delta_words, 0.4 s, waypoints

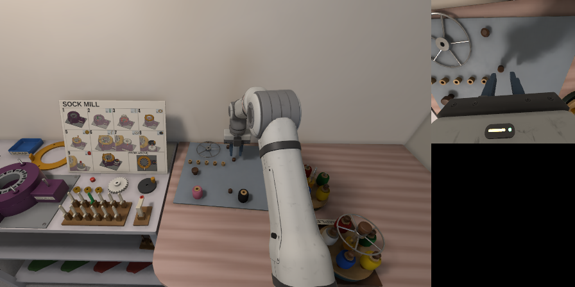R 91 660 696, 1 100 -1, 100 -1 -2, 30. Base. Camera 721, 0 65 76, 100 0 0

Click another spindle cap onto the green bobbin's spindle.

R left 5 down 39 away 4 tipaway 0 close 1
